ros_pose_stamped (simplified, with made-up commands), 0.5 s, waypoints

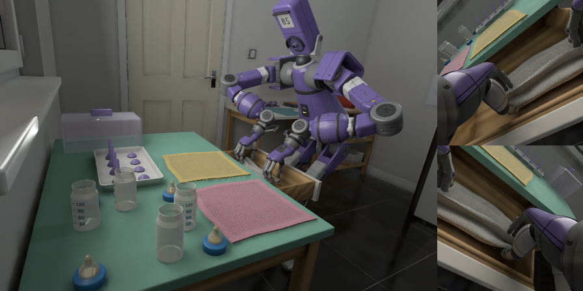R 397 34 715, 0 0 -100, 100 1 0, 41, tips 15 19 125, 21 75 126, 4 75 125, -13 76 122. L 397 229 716, 1 0 -100, -100 -1 -1, 43, tips 15 -18 125, 21 -76 126, 4 -76 125, -13 -76 122. Base. Camera 1076 985 1142, -46 -84 -30, -89 46 7
right_pose: {position: {x: 0.3974, y: 0.0339, z: 0.7148}, orientation: {x: 0.704, y: 0.710, z: 0.001, w: 0.000}}
right_gripper: {position: 0.0411}
right_thumb: {thumb_x: 0.0147, thumb_y: 0.0188, thumb_z: 0.1248}
right_index: {index_x: 0.0212, index_y: 0.0749, index_z: 0.1256}
right_middle: {middle_x: 0.0038, middle_y: 0.0749, middle_z: 0.1254}
right_ring: {ring_x: -0.0127, ring_y: 0.0757, ring_z: 0.1218}
left_pose: {position: {x: 0.3966, y: 0.2288, z: 0.7162}, orientation: {x: -0.712, y: 0.702, z: -0.002, w: 0.003}}
left_gripper: {position: 0.0427}
left_thumb: {thumb_x: 0.0146, thumb_y: -0.0181, thumb_z: 0.1246}
left_index: {index_x: 0.0211, index_y: -0.0757, index_z: 0.1255}
left_middle: {middle_x: 0.0039, middle_y: -0.0758, middle_z: 0.1255}
left_ring: {ring_x: -0.0125, ring_y: -0.0761, ring_z: 0.1216}
base: {forward: 0.0000, left: 0.0000, turn_left: 0.000}

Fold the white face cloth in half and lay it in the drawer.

right_pose: {position: {x: 0.3900, y: 0.0336, z: 0.7542}, orientation: {x: 0.704, y: 0.711, z: -0.001, w: -0.002}}
right_gripper: {position: 0.0514}
right_thumb: {thumb_x: 0.0145, thumb_y: 0.0142, thumb_z: 0.1248}
right_index: {index_x: 0.0213, index_y: 0.0797, index_z: 0.1257}
right_middle: {middle_x: 0.0038, middle_y: 0.0798, middle_z: 0.1254}
right_ring: {ring_x: -0.0127, ring_y: 0.0804, ring_z: 0.1218}
left_pose: {position: {x: 0.3887, y: 0.2296, z: 0.7551}, orientation: {x: -0.712, y: 0.702, z: 0.001, w: -0.001}}
left_gripper: {position: 0.0523}
left_thumb: {thumb_x: 0.0145, thumb_y: -0.0126, thumb_z: 0.1246}
left_index: {index_x: 0.0212, index_y: -0.0808, index_z: 0.1255}
left_middle: {middle_x: 0.0039, middle_y: -0.0817, middle_z: 0.1255}
left_ring: {ring_x: -0.0126, ring_y: -0.0813, ring_z: 0.1216}
base: {forward: -0.0001, left: 0.0000, turn_left: 0.000}
